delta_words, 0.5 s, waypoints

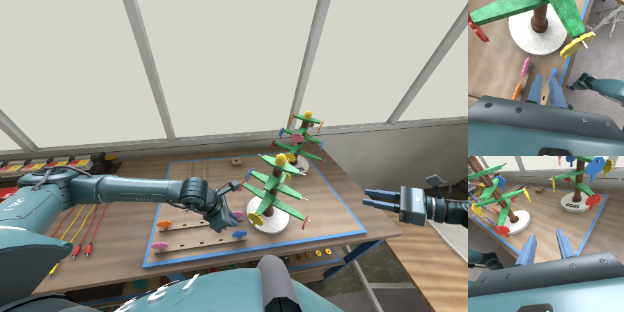R 452 442 316, -69 43 58, 65 0 76, 40. L -3 500 265, 46 88 12, 26 0 -97, 16. Base. Camera 617, 0 64 77, 100 0 0

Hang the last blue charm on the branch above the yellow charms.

R right 0 L left 4 down 42 near 20 tipaway 1 cw 7 tipright 2 B500500500
